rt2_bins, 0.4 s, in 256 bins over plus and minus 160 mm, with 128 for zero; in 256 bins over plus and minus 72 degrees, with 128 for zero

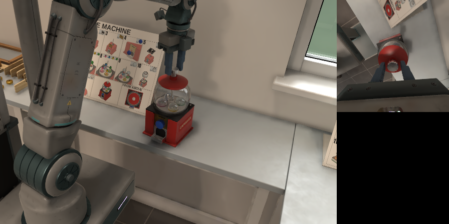R 170 467 246, 0 0 -100, 38 92 0, 40. Base. Camera 479 -426 718, -28 78 -56, 92 38 7

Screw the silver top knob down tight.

0 131 108 161 128 128 128 69 128 128 128
